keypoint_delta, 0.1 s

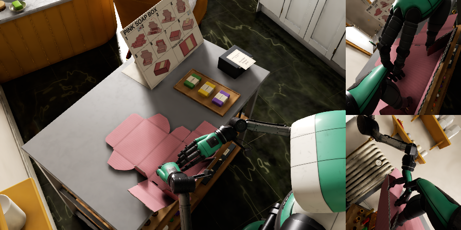R 60 1093 581, -60 78 -17, -57 -57 -59, 96, tips 15 -11 123, 21 102 125, 4 106 125, -13 107 122, -28 104 103. L -12 1147 538, -6 100 0, 35 2 -94, 58, tips 14 -10 124, 21 -83 125, 4 -83 125, -12 -83 122, -27 -85 109. Base. Camera 1904, -1 81 59, 100 1 0

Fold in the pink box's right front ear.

R498503502500499499499499499t501500500i500504499m500500500r500499500l500500500 L499522500496499513507500484t505492500i501494501m500500500r500500500l500500500 B500500500
